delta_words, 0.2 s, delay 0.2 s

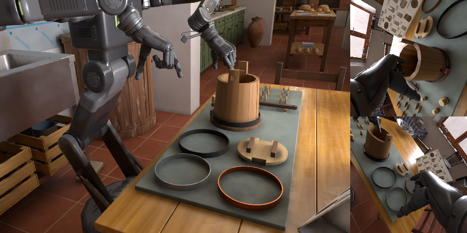R -49 222 779, 0 100 1, 100 0 9, 72, tips 15 -12 123, 15 105 124, 6 44 74, -10 40 68, -21 39 61. L 193 311 1134, 28 93 24, -57 -5 82, 72, tips 15 12 123, 15 -105 124, 6 -44 74, -10 -40 66, -22 -39 60. Base. Camera 1315, -1 41 91, 100 2 0

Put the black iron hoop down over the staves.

R right 6 down 9 away 2 tipaway 1 cw 1 close 1t500500500i500500500m500500500r500501498l500500500 L left 3 up 11 near 10 tipnear 1 ccw 2 tipleft 1t500500500i500500500m500500500r500500500l500500500 B500500500
